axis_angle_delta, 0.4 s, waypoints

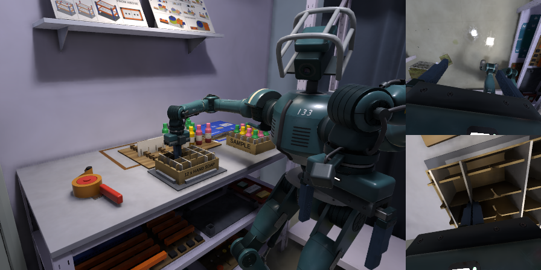R 395 -368 82, -1 0 -100, -97 -24 1, 2. L 426 406 239, 0 0 -100, 0 -100 0, 110. Base. Camera 774 610 512, -44 -85 -29, -89 46 0

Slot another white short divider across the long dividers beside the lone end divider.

right position: 0.0 0.0 0.0; rotation: -0.09 -0.37 -0.92 0.1; gripper: 1.3
left position: 0.0 0.0 0.0
base: 0.0 0.0 0.0
